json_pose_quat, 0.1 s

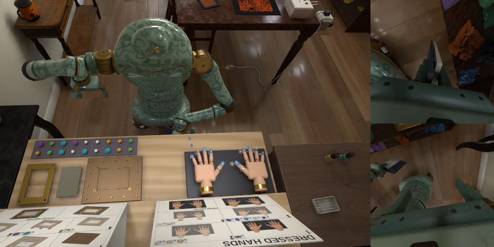R 369 -294 830, -6 1 -100, 1 -100 -1, 110. L 410 117 386, 14 -10 -99, 83 -53 17, 24. Base. Camera 984 74 1682, -47 7 -88, 5 100 5
{"right": {"position": [0.369, -0.294, 0.830], "rotation": [0.006, -1.000, -0.006, 0.028], "gripper": 0.110}, "left": {"position": [0.410, 0.117, 0.386], "rotation": [0.076, 0.874, 0.478, 0.037], "gripper": 0.024}, "base": [0.000, 0.000, 0.000]}

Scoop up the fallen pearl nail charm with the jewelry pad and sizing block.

{"left": {"position": [0.434, 0.117, 0.375], "rotation": [0.094, 0.897, 0.431, 0.042], "gripper": 0.014}}
